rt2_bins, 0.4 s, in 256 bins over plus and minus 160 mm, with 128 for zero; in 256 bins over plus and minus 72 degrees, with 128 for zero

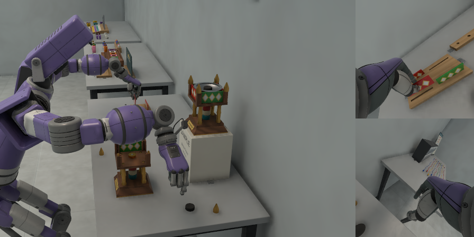R 537 -527 171, 1 1 -100, 19 -98 -1, 24, tips 15 20 125, 15 74 125, 6 43 74, -10 40 66. L 544 516 89, 0 0 -100, -100 1 0, 0, tips 15 -40 124, 16 -54 125, 6 -44 66, -10 -41 58. Base. Camera 278 -1486 833, 23 89 -40, 97 -24 2

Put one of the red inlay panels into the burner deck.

0 128 128 128 128 128 128 190 128 128 128 128 128 128 128 128 128 128 128 128 123 68 167 128 127 129 255 128 128 128 128 128 128 128 128 126 128 127 127 128 128 128
